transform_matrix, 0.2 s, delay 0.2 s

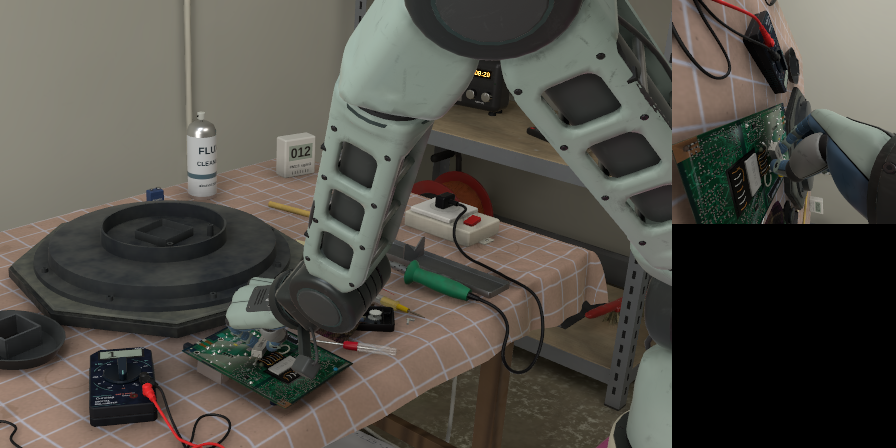R 728 98 42, 34 -51 -79, 89 45 9, 3, tips 11 28 104, 14 50 105, 5 37 55, -9 35 49, -18 34 45. Camera 21 763 577, 62 -69 -37, -73 -68 4
matrix: -0.308 0.888 0.340 0.728 0.736 0.449 -0.506 0.098 -0.603 0.094 -0.792 0.042; gripper: 0.003; thumb: 0.011 0.028 0.104; index: 0.014 0.050 0.105; middle: 0.005 0.037 0.055; ring: -0.009 0.035 0.049; little: -0.018 0.034 0.045

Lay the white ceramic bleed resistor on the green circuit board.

matrix: -0.309 0.889 0.340 0.729 0.736 0.449 -0.507 0.098 -0.603 0.094 -0.792 0.035; gripper: 0.000; thumb: 0.012 0.035 0.102; index: 0.014 0.044 0.103; little: -0.017 0.034 0.045
